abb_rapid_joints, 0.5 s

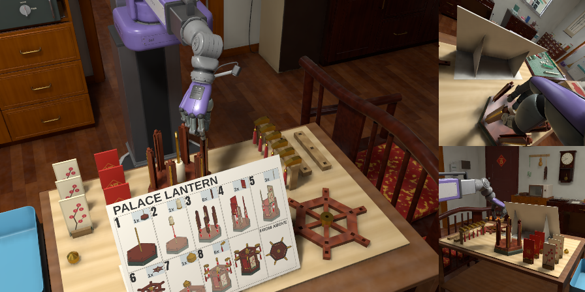R joints -1 92 89 -23 -67 49, 707 -43 1013, -2 8 -100, 73 -68 -7, 20, tips 16 32 123, 23 71 123, 5 63 120, -8 31 78, -18 32 70. Torso joints 703. Base. Camera 1677 -376 1803, -72 28 -64, 37 93 -1
MoveAbsJ [-0.6,91.7,89.3,-22.7,-66.9,49.2], vmax, fine, tool0;
g_MoveTo 20.0;
Set_thumb [15.9,31.9,122.7];
Set_index [23.0,71.3,122.6];
Set_middle [5.2,62.6,119.7];
Set_ring [-8.5,31.5,77.9];
Set_little [-18.0,31.9,70.1];
Set_torso [703.5];
Set_base [0.0,0.0,0.0];

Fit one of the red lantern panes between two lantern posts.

MoveAbsJ [11.3,96.0,50.1,-8.1,-63.1,18.2], vmax, fine, tool0;
g_MoveTo 26.6;
Set_thumb [15.4,28.8,122.5];
Set_index [23.8,70.9,123.0];
Set_middle [6.0,66.7,122.5];
Set_ring [-8.5,31.4,77.4];
Set_little [-17.4,32.1,70.5];
Set_base [-0.1,0.1,0.0];
